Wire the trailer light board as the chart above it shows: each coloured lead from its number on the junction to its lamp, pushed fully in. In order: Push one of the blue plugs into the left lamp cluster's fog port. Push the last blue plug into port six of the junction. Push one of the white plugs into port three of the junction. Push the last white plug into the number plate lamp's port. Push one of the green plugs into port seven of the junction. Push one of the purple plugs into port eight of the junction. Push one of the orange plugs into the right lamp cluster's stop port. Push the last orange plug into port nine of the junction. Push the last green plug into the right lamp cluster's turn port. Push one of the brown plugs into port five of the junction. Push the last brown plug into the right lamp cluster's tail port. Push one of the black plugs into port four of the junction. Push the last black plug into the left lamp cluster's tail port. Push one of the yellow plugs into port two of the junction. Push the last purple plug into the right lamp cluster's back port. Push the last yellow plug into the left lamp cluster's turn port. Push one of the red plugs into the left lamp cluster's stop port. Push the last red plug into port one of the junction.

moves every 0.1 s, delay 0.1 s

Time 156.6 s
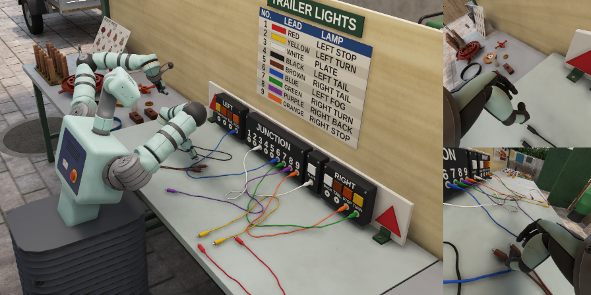C530 R475765696547587512524500403011t514523591i514557592m505536562e475696655 L438731775544590492538474411012t515478590i514443591m505463562e355692770

R507510501500503500500
R510514502500504500500
R509519501500503500500
R505521500500502500500
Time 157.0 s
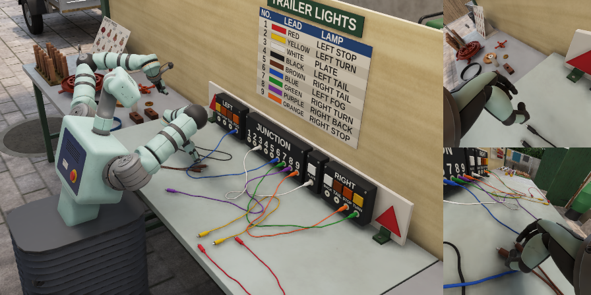C530 R478769696548587510521500402011t514523591i514556592m505536562e476700656 L438731775544590492538474411012t515478590i514443591m505463562e355692770

R502518500t500501500
R500514499
R499509498
R500505498
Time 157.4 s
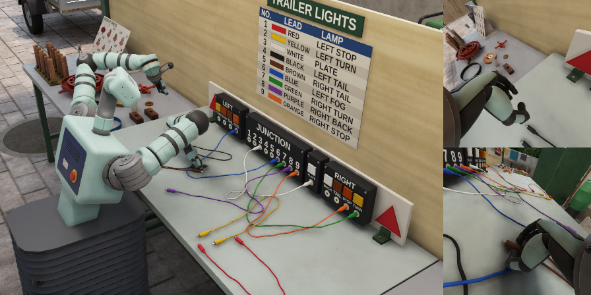C530 R480778697548587508518499402010t514523591i514556592m505536562e477707658 L438731775544590492538474411012t515478590i514443591m505463562e355692770

hold
R500502499m500501501
hold
hold
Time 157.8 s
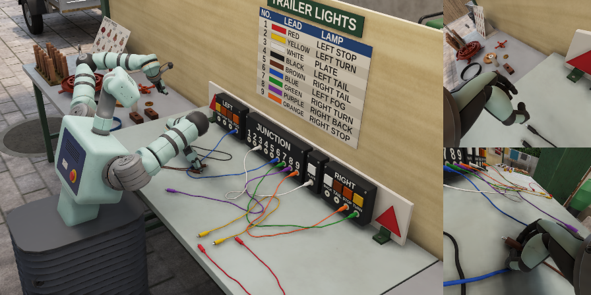C530 R480780697548587508518500402010t515524590i515555591m505536562e477708658 L438731775544590492538474411012t515478590i514443591m505463562e355692770

Rm499500501
hold
Rt499502500i500498500
Rt499504500i500495500
